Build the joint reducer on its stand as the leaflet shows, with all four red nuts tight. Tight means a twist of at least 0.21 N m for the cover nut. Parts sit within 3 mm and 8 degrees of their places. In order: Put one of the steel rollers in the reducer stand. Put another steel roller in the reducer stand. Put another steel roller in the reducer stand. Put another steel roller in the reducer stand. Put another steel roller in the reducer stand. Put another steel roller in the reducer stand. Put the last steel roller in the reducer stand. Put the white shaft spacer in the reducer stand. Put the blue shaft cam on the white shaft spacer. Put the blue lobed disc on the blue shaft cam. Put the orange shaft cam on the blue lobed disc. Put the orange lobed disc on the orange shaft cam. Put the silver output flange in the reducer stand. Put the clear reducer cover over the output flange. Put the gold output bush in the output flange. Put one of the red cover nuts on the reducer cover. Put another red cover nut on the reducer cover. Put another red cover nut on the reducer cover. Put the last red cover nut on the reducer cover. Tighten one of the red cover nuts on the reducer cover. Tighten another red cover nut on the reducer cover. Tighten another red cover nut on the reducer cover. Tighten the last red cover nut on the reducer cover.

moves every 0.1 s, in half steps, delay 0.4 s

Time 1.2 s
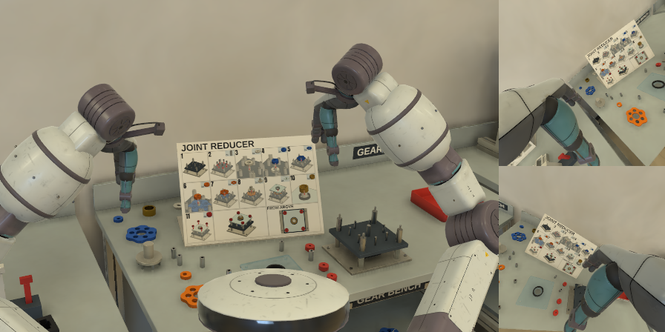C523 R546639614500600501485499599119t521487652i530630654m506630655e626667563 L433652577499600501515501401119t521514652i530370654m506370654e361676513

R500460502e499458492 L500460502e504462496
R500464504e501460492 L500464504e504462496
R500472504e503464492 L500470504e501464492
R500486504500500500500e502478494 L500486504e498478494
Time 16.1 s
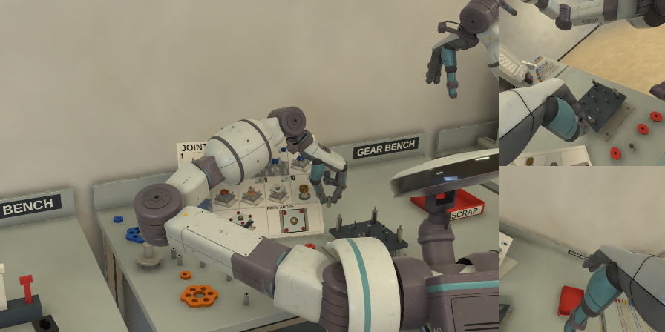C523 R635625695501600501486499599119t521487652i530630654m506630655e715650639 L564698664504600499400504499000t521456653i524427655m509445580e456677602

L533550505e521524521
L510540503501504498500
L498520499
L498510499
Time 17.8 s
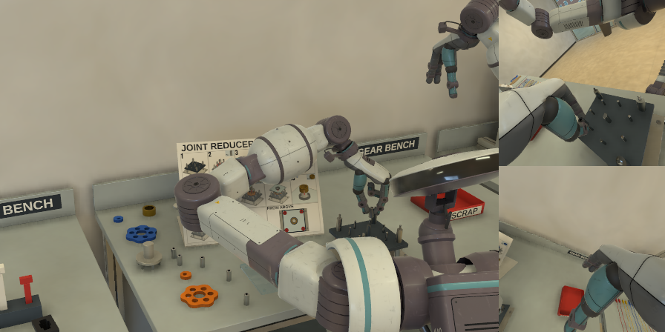C523 R635625695500600501486499599119t521487652i530630654m506630655e715650639 L589710668507600499402507521000t521456653i524427655m509445580e470683618

L500506500
L500506500
L500504500
L500504500
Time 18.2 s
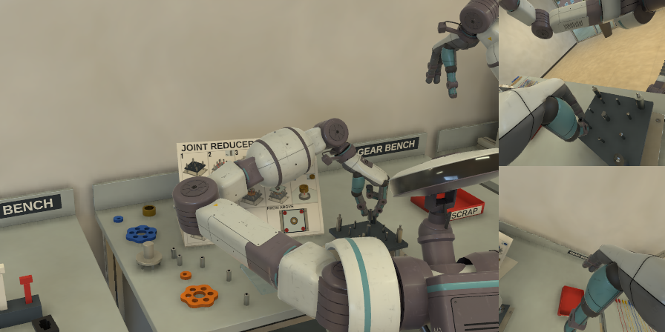C523 R635625695500600501486499599119t521487652i530630654m506630655e715650639 L589711668507600499402507521000t521456653i524427655m509445580e470684618

hold
hold
L500500500
hold
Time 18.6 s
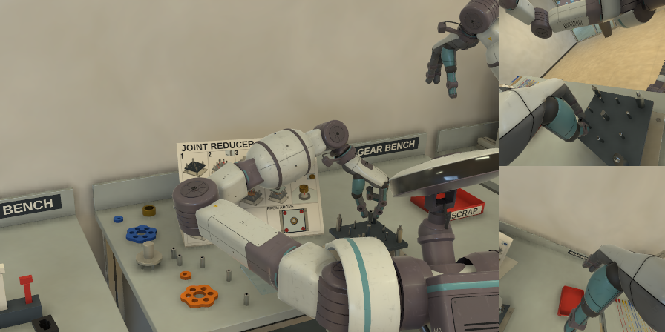C523 R635625695501600501486499599119t521487652i530630654m506630655e715650639 L589712668507600499402507521000t521456653i524427655m509445580e470685618

hold
L500512500499500502500t501492498i501508498
L502522501t502491497i502509497m500500499
L502524501498500504500t502491497i502510497
L502520501t501493498i501507498e500496500
L501512498499498502500t500498500i500502500e500496500
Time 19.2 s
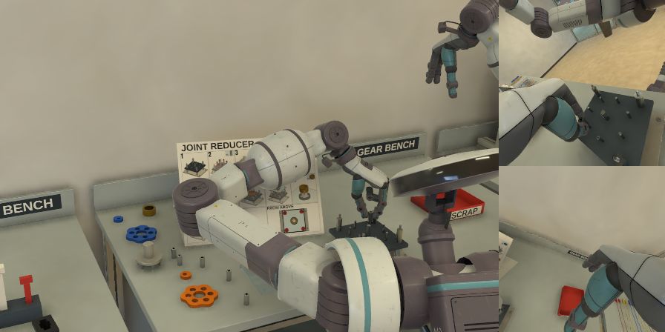C523 R635625695500600501486499599119t521487652i530630654m506630655e715650639 L589713668507600499402507521000t521456653i524427655m509445580e470685618

Lt499500500i500499500m500500501
L500498500t500501500i500499500
L499496502500502500500
L500496500t500501500i499499500
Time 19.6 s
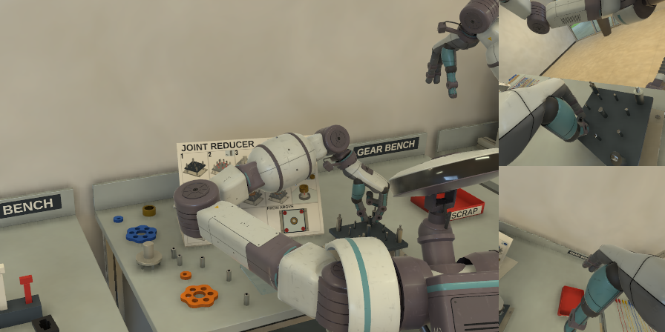C523 R635625695501600501486499599119t521487652i530630654m506630655e715650639 L589717668505600498402505521000t522456653i524427655m509445580e470685618

L500490500t500503500i499497500
L500474500t500507500i499493500m500500502
L496456498t500507500
L478440490500496500500m500503506e484468483
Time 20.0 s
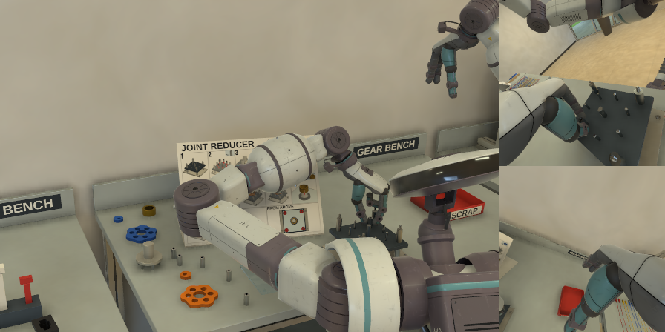C523 R635625695500600501486499599119t521487652i530630654m506630655e715650639 L589717668505600498402505521002t521458653i524425655m509445581e470686618

L454432480500494500500m500502506e466466466
L423444467500492500500m500501505e442474441
L397466455500490500500m500500503e424494419
L382488450500488500500m500500503e415508401
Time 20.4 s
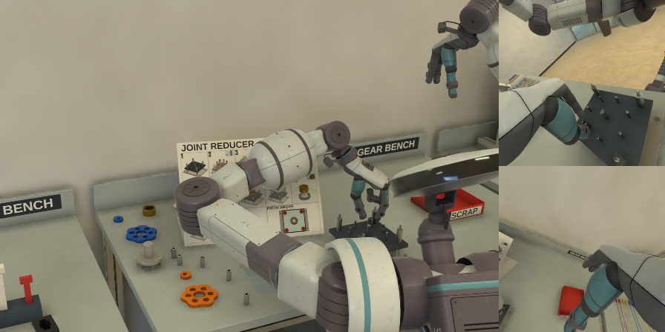C523 R635625695501600501486499599119t521487652i530630654m506630655e715650639 L588711668505600498402505521012t521464653i523419655m509445582e469682618

L380502449500488500500m500500503e418514394
L385524449499488502500e424520390
L394542453499490502500m500499502e434524393
L419568465497492501500e451530412
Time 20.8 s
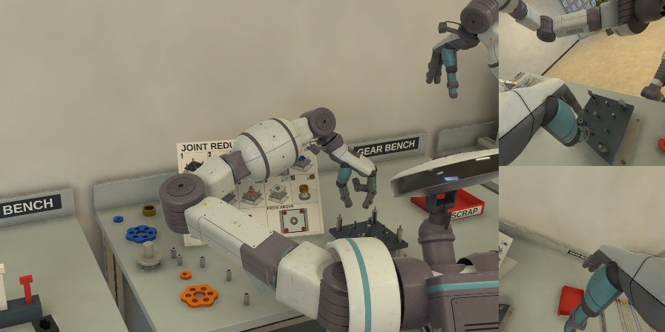C523 R635625695500600501486499599119t521487652i530630654m506630655e715650639 L568701659505600500401505513012t521465653i523418655m509447589e455679602

L448580479497492501500m500499502e467532435
L476578490e481530462
L490562497e493520483
L500534500
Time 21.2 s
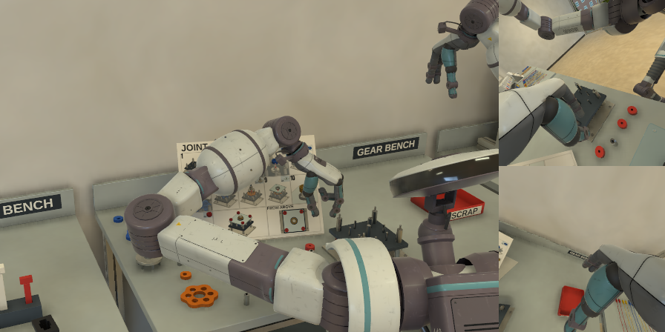C523 R635625695500600501486499599119t521487652i530630654m506630655e715651639 L547709650505600500400505505013t521465653i523418655m509446592e441684580

L501512498
hold
L500500500
hold
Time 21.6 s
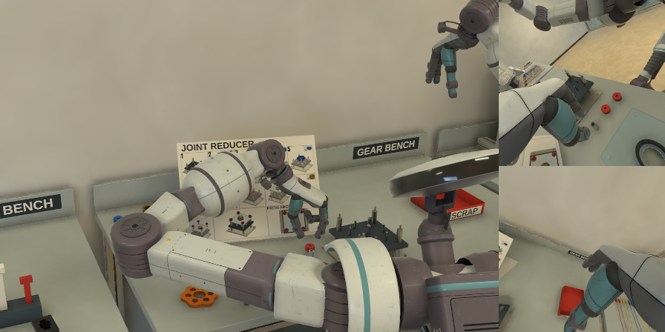C523 R635625695500600501486499599119t521487652i530630654m506630655e715650639 L544722648505600499400505503013t521465653i523418655m509446593e439689575

hold
hold
L504512495
L509526491
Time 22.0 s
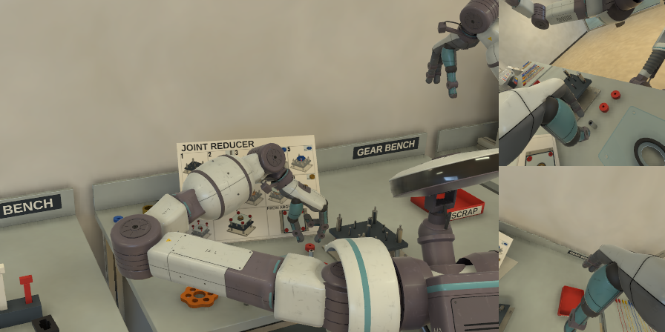C523 R635625695501600501486499599119t521487652i530630654m506630655e715650639 L544722648504600499400504503013t521465653i523418655m509446593e439689575

L510540489
L508542493t500498500i500504500
L504538495t501495500i501507500
L501526498i501507500
L498514499500498500500t500495500i501507500
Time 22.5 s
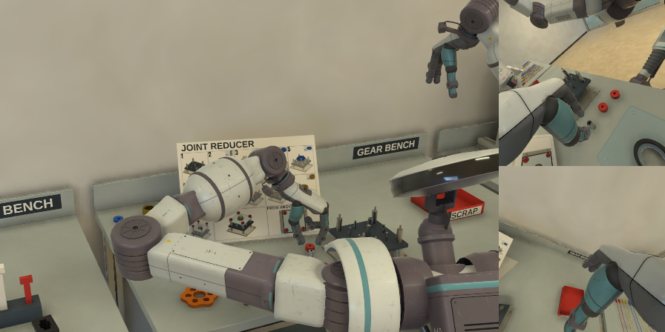C523 R635625695500600501486499599119t521487652i530630654m506630655e715650639 L545725647504600499400504503013t521465653i523418655m509446593e439691574

Lt500496500i501507500
Lt500496500i501507500
Lt500499500i500503499
Lt501495498i501506497m500500498
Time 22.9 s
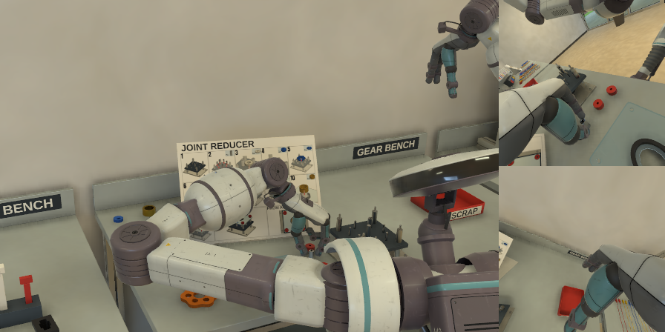C523 R635625695500600501486499599119t521487652i530630654m506630655e715650639 L546732646504600499400504503004t522460653i524426656m509446593e439693574

Lt501493498i501506497m500501496
Lt501492498i501507498
Lm500500496
L500498500m500500496
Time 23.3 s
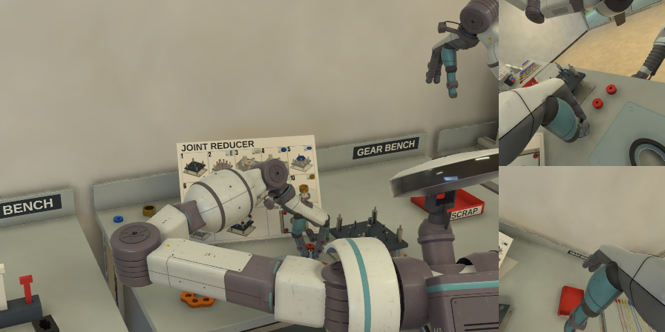C523 R635625695500600501486499599119t521487652i530630654m506630655e715650639 L546732646504600499400504503002t521460654i524429656m509446593e438693574

L500484500m500500496
L502462501500502500500m500500496e500484504
L504436502500506500500e505472513
L507416503500510500500m500499497e510468525
